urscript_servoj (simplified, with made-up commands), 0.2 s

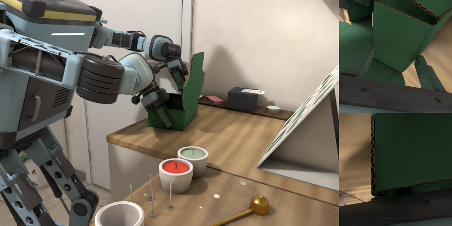R joints 97 -2 -96 96 40 -96 104, 464 84 875, 56 -6 -83, 10 99 -1, 9. L joints 83 77 -69 121 91 -43 42, 473 259 948, 39 -57 -72, 8 80 -59, 71. Torso joints 433. Base. Camera 678 -758 1185, -24 92 -30, 97 25 1
right: servoj([1.7008, -0.0393, -1.6726, 1.6796, 0.7045, -1.6822, 1.8228])
right: rq_move(233)
left: servoj([1.4476, 1.3358, -1.2012, 2.1160, 1.5968, -0.7556, 0.7268])
left: rq_move(91)
set_torso([0.433])
set_base([0.000, 0.000, 0.0000])

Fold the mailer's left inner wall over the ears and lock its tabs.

right: servoj([1.6904, -0.0458, -1.7075, 1.6726, 0.6669, -1.6706, 1.8359])
right: rq_move(238)
left: servoj([1.4610, 1.2811, -1.2341, 2.1775, 1.2533, -0.8481, 0.9466])
left: rq_move(92)
set_base([0.000, 0.000, 0.0002])
